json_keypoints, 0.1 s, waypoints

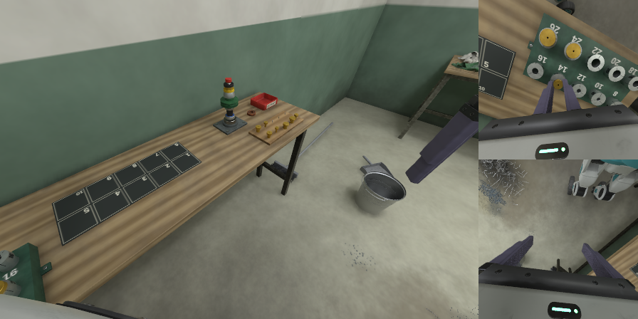R 400 -300 325, 0 0 -100, 0 100 0, 128. L 108 665 99, 0 0 -100, -100 0 0, 24. Base. Camera 150 17 546, 70 15 -70, 21 -98 0
{"right": {"points": [399.9, -299.9, 445.2, 399.9, -373.7, 325.1, 400.0, -225.7, 325.4]}, "left": {"points": [108.4, 665.1, 219.3, 86.4, 665.0, 99.3, 130.2, 664.9, 99.3]}, "base": [0.0, 0.0, 0.000]}

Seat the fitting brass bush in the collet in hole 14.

{"right": {"points": [399.6, -300.4, 444.6, 399.6, -374.2, 324.5, 399.7, -226.2, 324.7]}, "left": {"points": [108.5, 664.7, 205.0, 98.1, 665.0, 85.1, 118.6, 664.9, 85.0]}, "base": [0.3, -0.1, 0.000]}
